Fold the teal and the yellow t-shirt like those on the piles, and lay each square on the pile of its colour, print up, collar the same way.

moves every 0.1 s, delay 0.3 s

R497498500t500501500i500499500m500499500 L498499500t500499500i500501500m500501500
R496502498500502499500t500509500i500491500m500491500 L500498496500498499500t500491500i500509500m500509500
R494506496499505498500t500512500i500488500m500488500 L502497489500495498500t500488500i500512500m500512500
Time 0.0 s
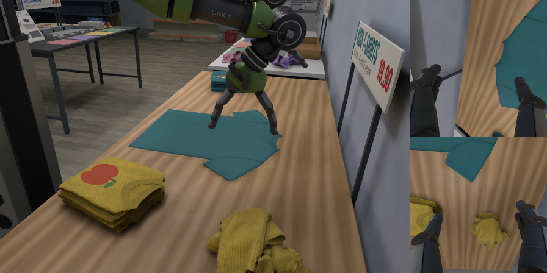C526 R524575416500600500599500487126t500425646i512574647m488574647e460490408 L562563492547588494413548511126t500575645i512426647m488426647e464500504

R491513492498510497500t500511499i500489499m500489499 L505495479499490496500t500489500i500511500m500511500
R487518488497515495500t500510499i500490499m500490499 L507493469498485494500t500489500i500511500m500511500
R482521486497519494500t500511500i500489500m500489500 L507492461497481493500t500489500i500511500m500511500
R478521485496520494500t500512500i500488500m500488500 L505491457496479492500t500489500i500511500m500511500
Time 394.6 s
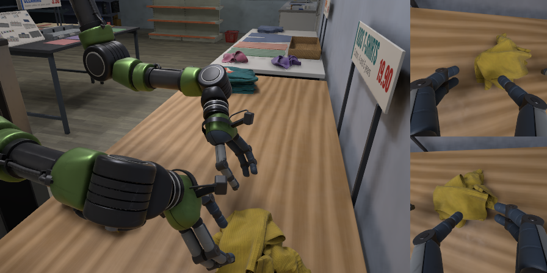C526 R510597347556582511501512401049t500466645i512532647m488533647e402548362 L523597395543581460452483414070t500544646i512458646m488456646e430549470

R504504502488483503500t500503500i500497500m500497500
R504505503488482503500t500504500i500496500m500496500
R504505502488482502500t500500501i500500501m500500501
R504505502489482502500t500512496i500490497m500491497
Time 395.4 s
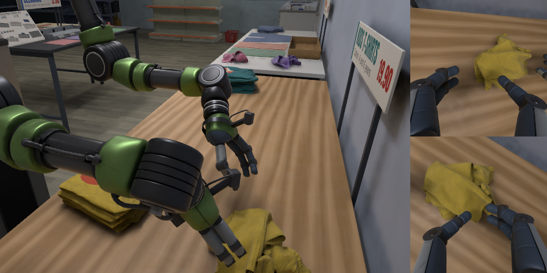C526 R513601348548587509540488409018t500483643i512518645m488518645e414542360 L523597395543581460452483414070t500544646i512458646m488456646e430549470

R504505502488483502500t500495502
R503505502488483502500
R504504502488482502500
R504504502488482503500
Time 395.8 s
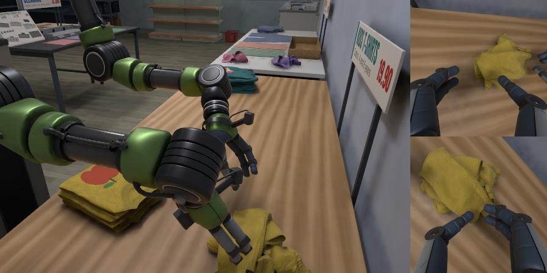C526 R514603348544590506557478421022t500480645i512519646m488519646e419539360 L523597395543581460452483414070t500544646i512458646m488456646e430549470

R504504503489483503500
R503504503490486502500
R502503502492489502500
R501502501495493501500
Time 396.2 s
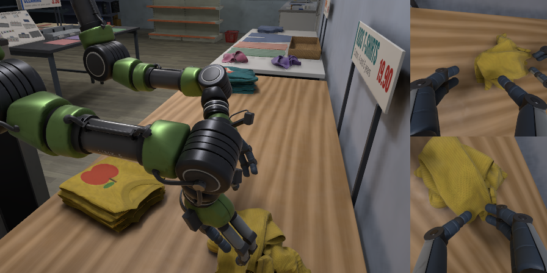C526 R516605349541591502572470437024t500479645i512520646m488520646e424537362 L523597395543581460452483414070t500544646i512458646m488456646e430549470

hold
hold
hold
R500500500
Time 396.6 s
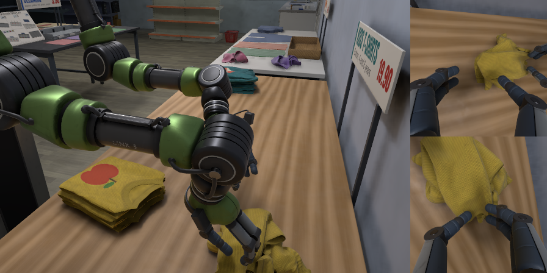C526 R517606349539592500579466449024t500479645i512520646m488520646e426535363 L523597395543581460452483414070t500544646i512458646m488456646e430549470

R502502500
R506505500
R509506500
R511507499
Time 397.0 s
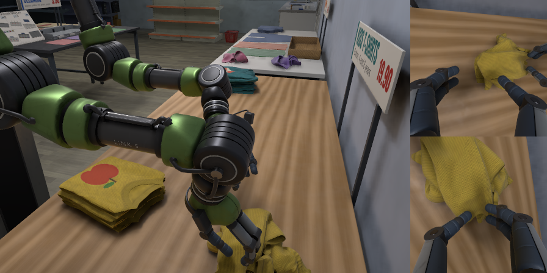C526 R517607349539592500580466450024t500479645i512520646m488520646e427535363 L523597395543581460452483414070t500544646i512458646m488456646e430549470

R510508498
R509509497
R505511498
R502510499
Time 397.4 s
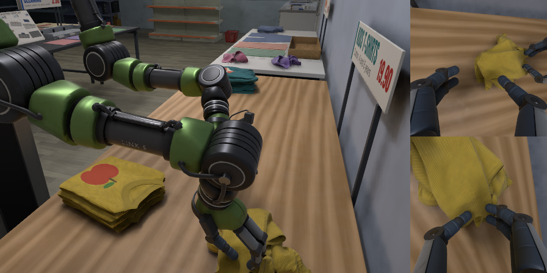C526 R521609348539592500580466450024t500479645i512520646m488520646e431531362 L523597395543581460452483414070t500544646i512458646m488456646e430549470

R500508500
hold
hold
hold
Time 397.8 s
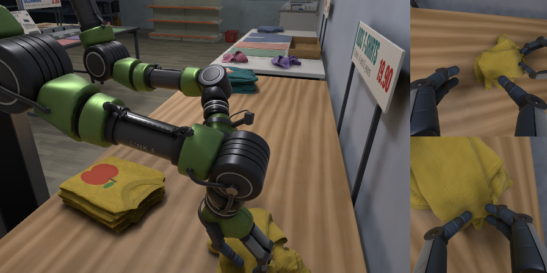C526 R522613348539592500580466450024t500479645i512520646m488520646e435528360 L523597395543581460452483414070t500544646i512458646m488456646e429549470

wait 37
R501499499t500495500i500505500m500506500
R503498498t500490500i500510500m500510500
R504498497
R504498497t500492500
hold
